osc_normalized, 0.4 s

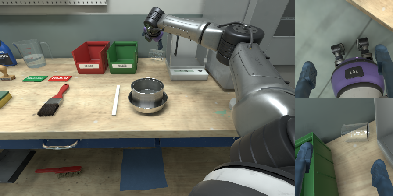R 655 -671 165, 59 -59 -54, -79 -28 -55, 100. L 445 -9 296, 0 0 -100, 0 -100 0, 100. Camera 102 -64 348, 58 -59 -56, -72 -70 0

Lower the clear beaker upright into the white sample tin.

[0.054, -0.093, -0.028, -0.065, -0.066, -0.001, -1.00, 0.000, 0.000, 0.000, 0.000, 0.000, 0.000, -1.00]
